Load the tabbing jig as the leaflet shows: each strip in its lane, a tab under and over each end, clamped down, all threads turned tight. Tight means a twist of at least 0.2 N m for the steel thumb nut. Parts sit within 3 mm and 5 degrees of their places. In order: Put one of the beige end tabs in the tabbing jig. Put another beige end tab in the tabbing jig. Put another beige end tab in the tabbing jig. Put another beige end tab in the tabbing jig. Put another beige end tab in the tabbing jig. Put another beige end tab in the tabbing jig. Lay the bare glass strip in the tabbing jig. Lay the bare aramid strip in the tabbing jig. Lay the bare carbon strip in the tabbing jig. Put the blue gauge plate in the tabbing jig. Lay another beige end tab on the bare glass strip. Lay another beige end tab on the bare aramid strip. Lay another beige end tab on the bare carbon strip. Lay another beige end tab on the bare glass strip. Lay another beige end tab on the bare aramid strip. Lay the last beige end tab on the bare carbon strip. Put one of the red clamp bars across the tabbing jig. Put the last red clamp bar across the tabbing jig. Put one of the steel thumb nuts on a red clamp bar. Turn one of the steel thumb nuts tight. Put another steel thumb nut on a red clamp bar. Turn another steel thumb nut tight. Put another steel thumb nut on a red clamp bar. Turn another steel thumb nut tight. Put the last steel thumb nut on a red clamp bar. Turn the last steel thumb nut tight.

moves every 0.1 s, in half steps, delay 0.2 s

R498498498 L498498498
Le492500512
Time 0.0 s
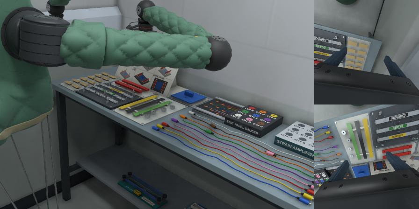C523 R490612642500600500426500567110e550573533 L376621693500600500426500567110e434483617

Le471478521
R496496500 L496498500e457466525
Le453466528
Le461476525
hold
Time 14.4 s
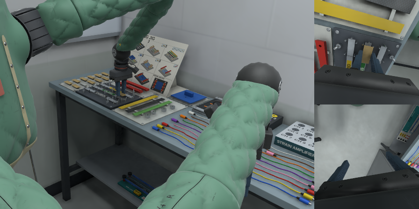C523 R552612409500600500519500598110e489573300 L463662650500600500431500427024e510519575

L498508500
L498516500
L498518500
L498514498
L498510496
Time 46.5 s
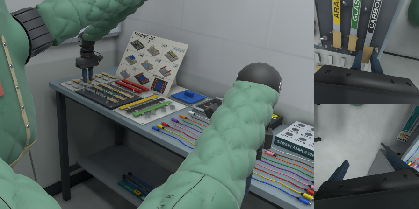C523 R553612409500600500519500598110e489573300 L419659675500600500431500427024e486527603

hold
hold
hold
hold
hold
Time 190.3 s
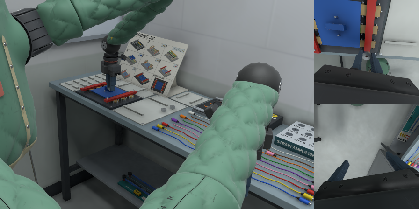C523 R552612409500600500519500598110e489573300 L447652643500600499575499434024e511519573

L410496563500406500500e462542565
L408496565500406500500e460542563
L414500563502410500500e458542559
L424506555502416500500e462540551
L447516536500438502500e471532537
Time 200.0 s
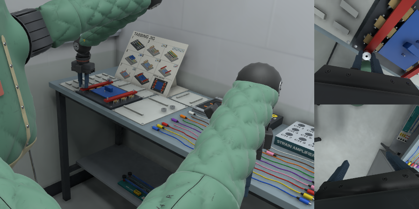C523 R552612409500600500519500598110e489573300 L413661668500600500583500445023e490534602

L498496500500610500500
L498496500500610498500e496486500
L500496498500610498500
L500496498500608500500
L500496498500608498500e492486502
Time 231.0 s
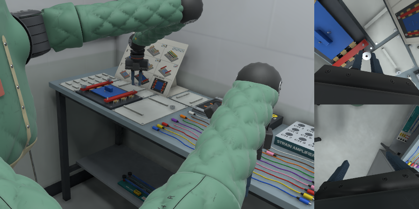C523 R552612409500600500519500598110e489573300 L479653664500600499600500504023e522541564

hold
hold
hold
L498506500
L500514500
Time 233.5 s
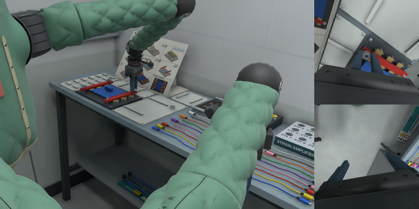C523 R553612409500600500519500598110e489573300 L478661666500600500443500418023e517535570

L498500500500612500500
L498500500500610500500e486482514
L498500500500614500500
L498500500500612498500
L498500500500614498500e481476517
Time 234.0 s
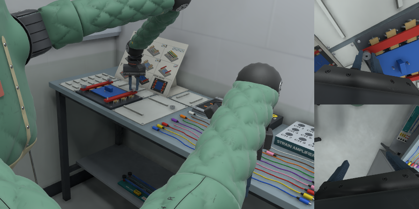C523 R553612409500600500519500598110e489573300 L478661666500600500400500507023e513528574

L498500500500612500500
L498500500500610500500e477476521
L498500500500612500500
L498500500500612498500e471470523
L498500500500614498500
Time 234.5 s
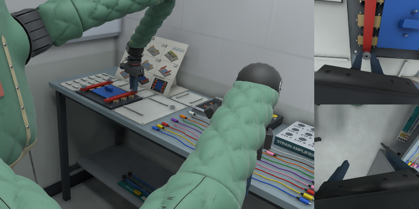C523 R553612409500600500519500598110e490573300 L478661666500600500456500590023e506519580

L498500500500614498500e461466527
L500500498500606498500
L500500500500564498500
L500500498500522498500
hold
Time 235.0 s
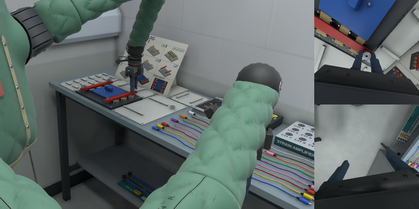C523 R552612409500600500519500598110e489573300 L478661666500600500551500586023e496510587

hold
L498500500500500500510
hold
hold
hold
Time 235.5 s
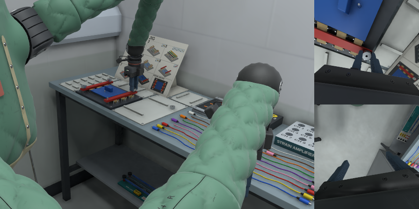C523 R553612409500600500519500598110e489573300 L478661666500600499554501584024e496510587

L498494498502494498500
L498494496502454500500e526522485
L498494496500412500500
L498496498500392500500
L498496500500390500500e549552468
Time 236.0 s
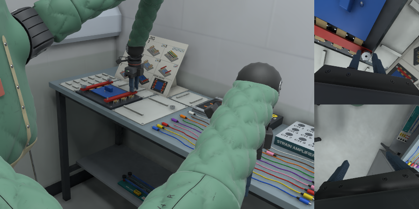C523 R552611409500600500519500598110e489573300 L478661666500600500533500595033e500512584

L498498500500390500500
L496496498500390500500e539548473
L496496498500392500500
L496496498500388498500e533548475
L498496498500390498500e527542479
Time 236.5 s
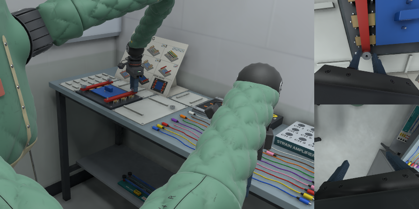C523 R553612409500600500519500598110e489573300 L478661666500600500435500576033e510523577

L498496498500388500500
L498496498500390500500e523540481
L498496498500390500500
L496496500500390500500e519534481
L496496498500388500500
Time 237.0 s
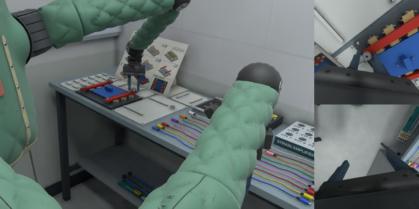C523 R553612409500600500519500598110e489573300 L478661666500600500402500483033e516532572

L496496498500390500500e516532485
L498496498500392500500
L498496498500392500500e514528486
L498496498500390500500
L498496500500388500500e512526488
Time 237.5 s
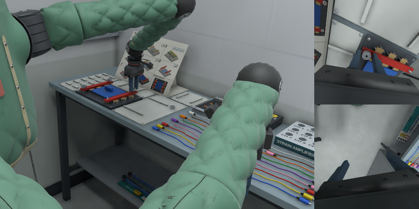C523 R553612409500600500519500598110e489573300 L478661666500600500465500406033e519538569

L498496500502390500500
L498496498502390500500e510524490
L496496498500390500500
L496496498500390498500e506520494
L498496498500390500500
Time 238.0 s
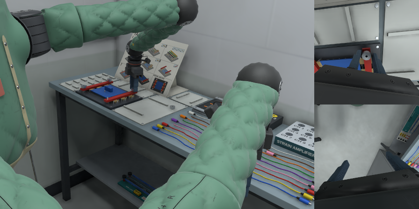C523 R553612409500600500519500598110e489573300 L478661666500600500564500424033e521543567

L500496498500390500500e508518490
L500496498500398500500
L496496498500436500500
L496496498500478500500
hold
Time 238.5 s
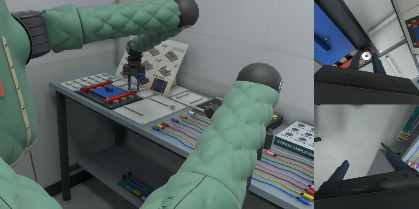C523 R553612409500600500519500598110e489573300 L478661666500600500600500510033e522546565

L498496498500500500479
hold
hold
hold
hold
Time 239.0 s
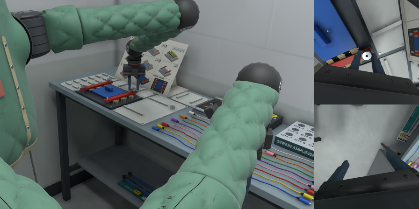C523 R553612409500600500519500598110e489573300 L478661666500600500599500514024e522546565

hold
L498498500500546500500e500500500
L498498500500594500500
L498498500500608500500
L498498500500612500500e500498500
L498498500500610498500
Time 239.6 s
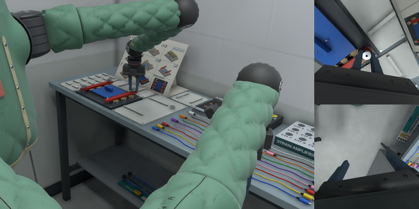C523 R552612409500600500519500598110e489573300 L478661666500600500595500470023e522544566

L498498500500612498500e498494502
L498498498500610500500e498494502
L498498498500608498500
L498498498500610498500e494488506
L498498498500612500500
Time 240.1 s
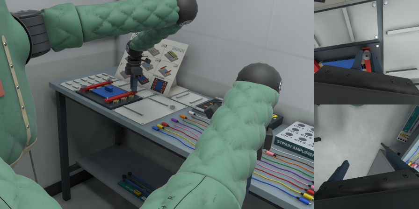C523 R553612409500600500519500598110e489573300 L477661666500600500522500403023e520540568

L498498498500610500500e494488506
L498498498500608498500
L498498498500610498500
L498498498500612500500e492488508
L498498498500612500500
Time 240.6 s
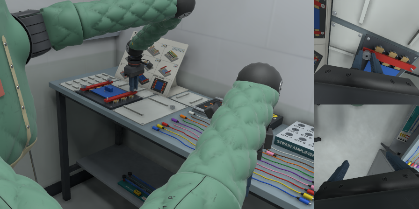C523 R553612409500600500519500598110e489573300 L477661666500600500427500432023e517535570

L498498498500612498500e488480510
L498498498500610500500e486478512
L498498498500612500500
L498498496500610500500
L498498496500610500500e481476517
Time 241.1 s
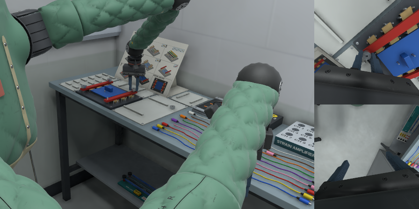C523 R553612409500600500519500598110e489573300 L478661666500600500404500529023e513527575

L498498498500610500500
L496496498500610500500
L496496498500610500500e473474523
L496496498500612500500
L496496498500610500500
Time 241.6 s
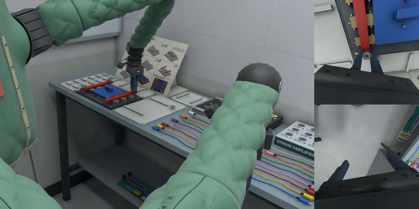C523 R553612409500600500519500598110e489573300 L478661666500600500477500597023e505517580

L496496498500602500510e467476525
L498496498500562500500
L496496498500524500500
L500496498
hold
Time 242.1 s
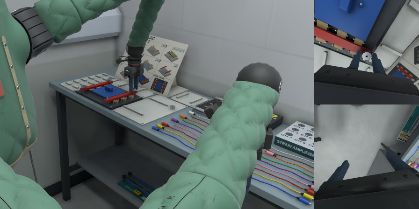C523 R552612409500600500519500598110e489573300 L477661666500600500554500584033e497510586

hold
hold
hold
L496496498500452498500
L496496498500406498500e547544470
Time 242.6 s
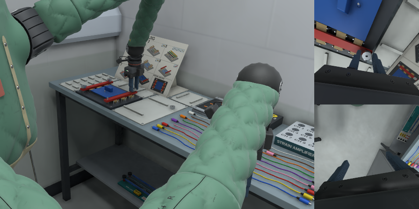C523 R553612409500600500519500598110e489573300 L478661666500600500555500584033e497510586

L498496498500392500500
L498496498498390500500e547552468
L498496500498388500500
L496498500500388500500e537550475
L498498498500392500500
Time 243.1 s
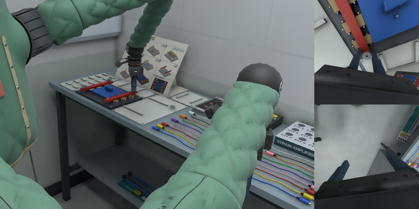C523 R553612409500600500519500598110e489573300 L478661666500600500461500592033e508521578

L498496498500388500500e529542477
L498496498500388500500
L498496498500390500500e525540479
L498496498500392500500
L498496500500390500500e519536483
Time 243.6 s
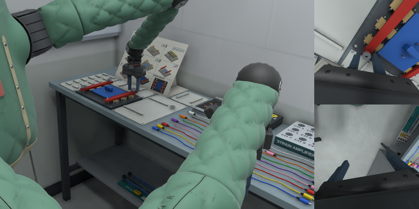C523 R553612409500600500519500598110e489573300 L478661665500600500401500514033e514530573

L496496500500390500500
L496496498500390500500e516532485
L498496498500390500500
L498496498502392500500e514528486
L498496498500390500500
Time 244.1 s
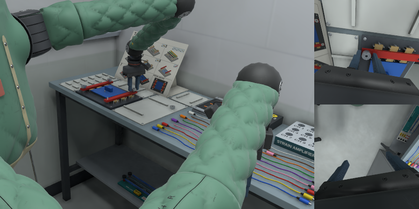C523 R553612409500600500519500598110e489573300 L477661666500600500439500421033e518537570

L498496498500392500500e512526488
L498496500500390500500
L498496498500388500500e510524490
L496496498500388500500
L496496498502390500500e510520488
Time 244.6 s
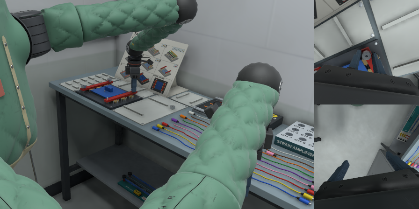C523 R553612409500600500519500598110e489573300 L478661666500600499538499407033e520542567

L498498498502390500500
L500496498500390500500
L498496500500388500500e508524492
L498496500500396500500
L498496498500436500500
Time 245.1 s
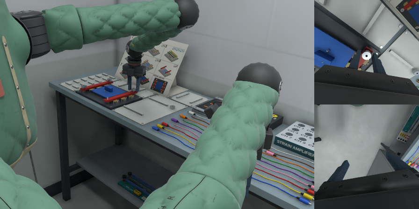C523 R553612409500600500519500598110e489573300 L478661666500600500599500486033e522546565

hold
L498496498
L498496498500500498479
hold
hold
